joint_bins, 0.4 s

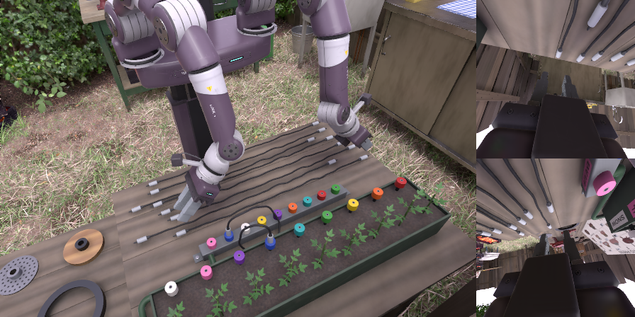R joints -15 49 47 63 -59 51 -19, 453 -236 96, 2 -68 -73, 100 -5 8, 31. L joints 1 59 25 81 -73 43 -23, 462 343 94, -2 65 -76, -100 -3 0, 31. Torso joints 868. Base. Camera 920 -247 706, -66 25 -70, 42 91 -6

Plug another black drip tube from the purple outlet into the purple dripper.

125 168 117 103 128 140 119 84 130 157 131 104 109 140 139 84 128 128 128 128
